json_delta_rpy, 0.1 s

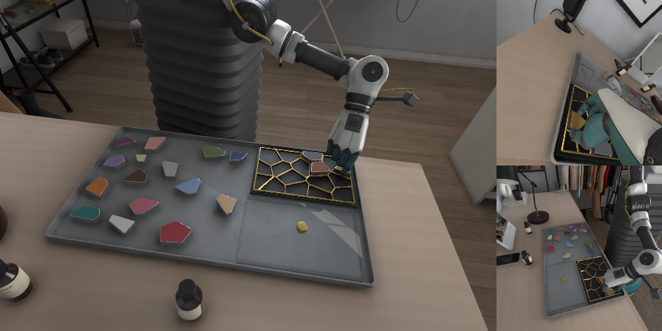R 518 -289 32, 0 0 -100, 3 -100 0, 15, tips 15 26 124, 15 66 125, 6 45 63, -10 42 56, -22 42 51. Base. Camera 488 -883 544, -25 67 -70, 92 40 5

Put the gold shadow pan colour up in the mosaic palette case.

{"arm": {"position": {"x": -0.4, "y": -0.1, "z": -0.3}, "grip": 0.01, "thumb": {"thumb_x": -0.3, "thumb_y": -4.3, "thumb_z": 1.4}, "index": {"index_x": -0.8, "index_y": 5.2, "index_z": 2.2}}}
